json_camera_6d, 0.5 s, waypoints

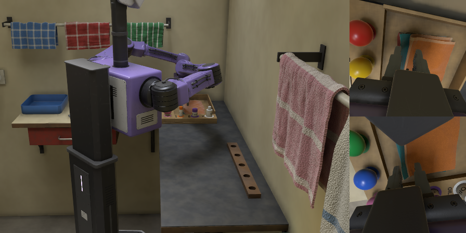R 50 -73 2131, 0 82 57, 100 -2 3, 26. L 41 -135 2303, -1 82 57, 100 -2 4, 26. Base. Camera 735, 1 -94 -34
{"right": {"position": [0.050, -0.073, 2.131], "rotation": [-0.042, -0.566, 0.824, 0.999, -0.025, 0.035], "gripper": 0.026}, "left": {"position": [0.041, -0.135, 2.303], "rotation": [-0.047, -0.566, 0.823, 0.999, -0.021, 0.042], "gripper": 0.026}, "base": [0.000, 0.000, 0.000]}

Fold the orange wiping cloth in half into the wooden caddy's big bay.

{"right": {"position": [0.089, -0.113, 2.043], "rotation": [-0.023, -0.540, 0.841, 1.000, -0.004, 0.025], "gripper": 0.026}, "left": {"position": [0.085, -0.178, 2.224], "rotation": [-0.016, -0.541, 0.841, 1.000, 0.007, 0.023], "gripper": 0.026}, "base": [0.000, 0.000, 0.000]}
